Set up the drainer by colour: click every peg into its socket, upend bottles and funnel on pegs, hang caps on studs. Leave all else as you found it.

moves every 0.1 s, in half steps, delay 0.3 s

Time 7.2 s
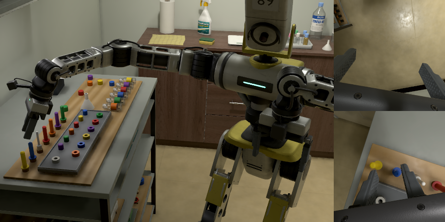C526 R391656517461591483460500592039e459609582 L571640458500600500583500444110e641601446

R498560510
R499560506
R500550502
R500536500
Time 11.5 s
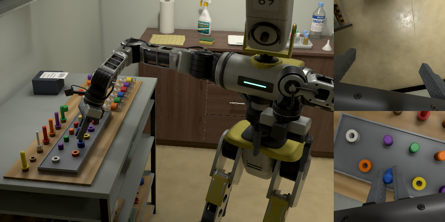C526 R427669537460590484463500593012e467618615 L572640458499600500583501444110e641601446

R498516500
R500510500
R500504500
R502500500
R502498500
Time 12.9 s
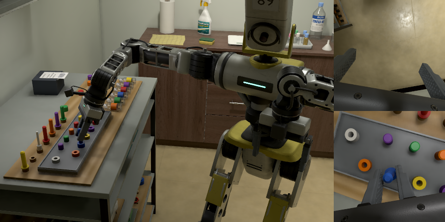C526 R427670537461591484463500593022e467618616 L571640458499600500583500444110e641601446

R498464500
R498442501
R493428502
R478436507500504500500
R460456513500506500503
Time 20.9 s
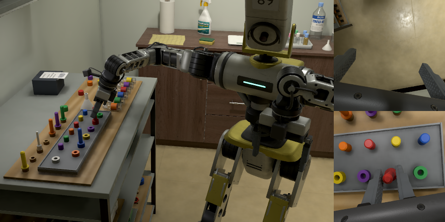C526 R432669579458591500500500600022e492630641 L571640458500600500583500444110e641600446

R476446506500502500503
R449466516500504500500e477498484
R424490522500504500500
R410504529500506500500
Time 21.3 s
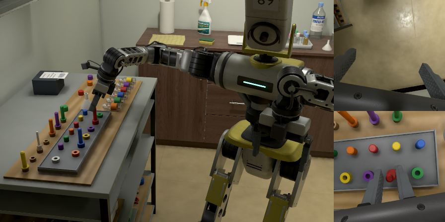C526 R431661580458591500501500600024e491629640 L571640458500600500583500444110e641600446

R406508528500506500500
R413510526501506502500
R426508523501504502503
R448506518
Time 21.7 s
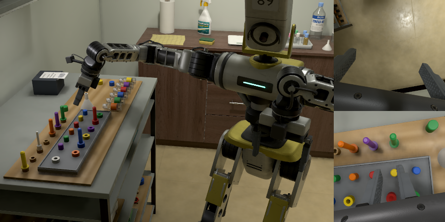C526 R414659585458591501504500600025e485627636 L571640458499600500583500444110e641601446

R467504510500502502500
R484502504
R494500500
hold
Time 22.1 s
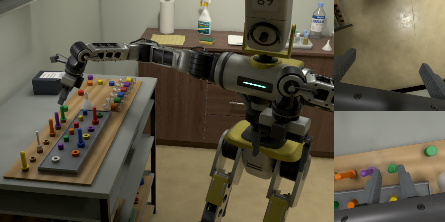C526 R401660588458591503506500600028e480624632 L571640458499600500583500444110e641601446

hold
R500518500
R500536500e502510500
R500550500
R500552500
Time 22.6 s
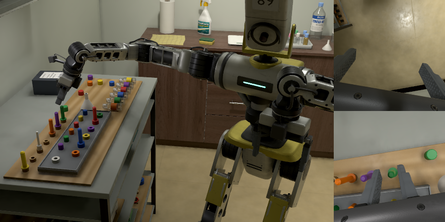C526 R399660589457590503507500600028e479623631 L571640458500600500583500444110e641601446

R502546500500500498500
R500530500
R500514500
hold
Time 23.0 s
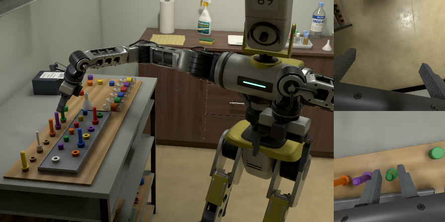C526 R399670589457590503507500600028e480625631 L571640458500600500583500444110e641600446

hold
hold
R500500500500500500472
hold
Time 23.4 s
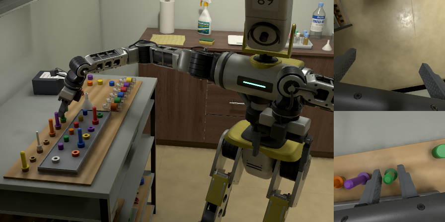C526 R399674589458591503507500600028e480624631 L571640458500600500583500444110e641600446

hold
hold
R500490500
R500472500
R506456500
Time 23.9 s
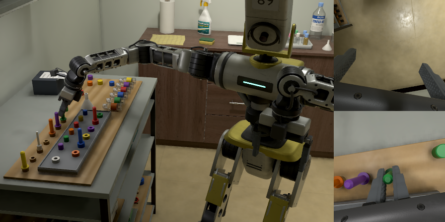C526 R399674589458591503507500600012e480624631 L571640458500600500583500444110e641600446

R516446502500502500500
R540454506
R568476509500504500500e536524530
R590496510500506500500
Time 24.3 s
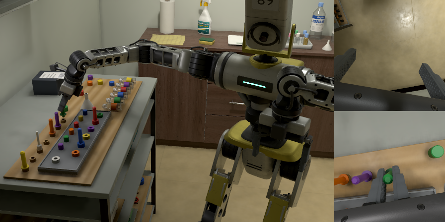C526 R400667589458591503507500600012e480624631 L571640458500600500583500444110e641600446

R598506510500506500500
R596508512500506498500
R586508511
R566508508500504498500
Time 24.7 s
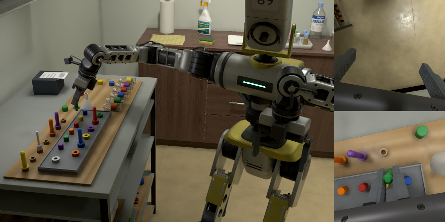C526 R413662591457590504510500599012e487628637 L571640458500600500583500444110e641600446

R544506505e528514513
R526504502
hold
hold
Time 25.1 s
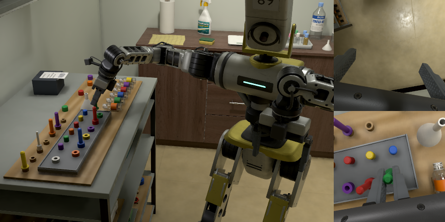C526 R432664593458590506514500599012e498631644 L571640458500600500583500444110e641600446

R500500500
hold
R500504500
R500514500
R500520500
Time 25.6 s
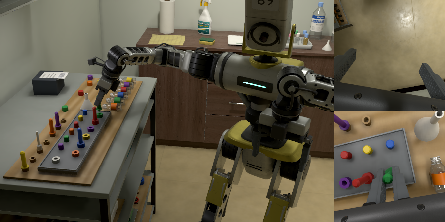C526 R434664593458591506514500599012e500633645 L571640458500600500583500444110e641601446

R500520500
R500520500
R498522501
R498524501
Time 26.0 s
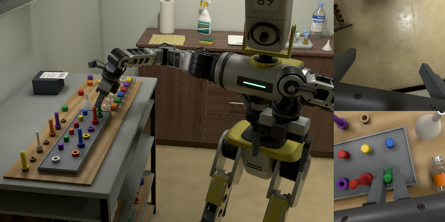C526 R434667593458591506514500599012e501632645 L571640458500600500583500444110e641601446

R498528501
R496528501499502498500
R498522501
hold
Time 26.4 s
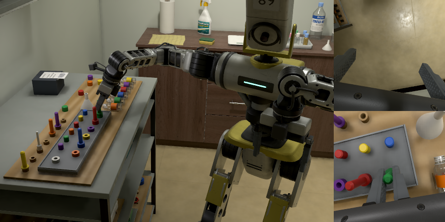C526 R434670593457590506514500599012e501632646 L572640458499600500583501444110e641600446

R498522501500500498500
hold
R498518501
R500512500
R500506500e499504498
R500500500e499506498
R502498500
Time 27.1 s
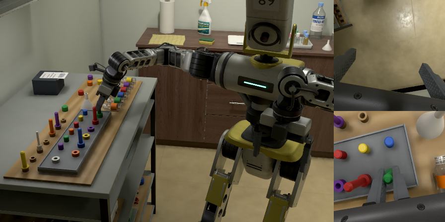C526 R434670593457590506515500599012e502632646 L572640458499600500583501444110e641601446

hold
hold
R502498500500500498510
hold
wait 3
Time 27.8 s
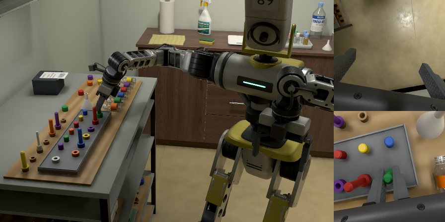C526 R434670593458590506515500599012e502633645 L571640458500600500583500444110e641600446

hold
R500500500500500500500
hold
hold
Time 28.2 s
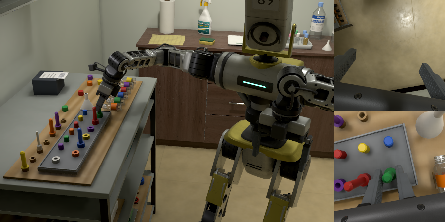C526 R434669594458591506515500599022e502633645 L571640458499600500583500444110e641600446

R500482500
R499460498
R493438494
R482430491500498500500e467492485
R457448481500494500500e452488476
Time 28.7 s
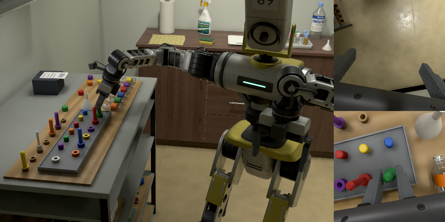C526 R434667594458591506515500599022e501633645 L571640458500600500583500444110e641600446

R434474469500490500503e442480467
R416494458500488500500e436474459
R408504454500488500500
R406508454500488502500
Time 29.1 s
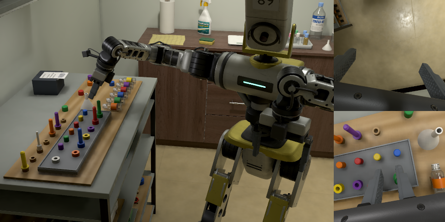C526 R428655590458591505512500599022e494630642 L571640458499600500583500444110e641600446

R410510457500488502503
R422510464500490502500
R439514472501492502500
R463520482
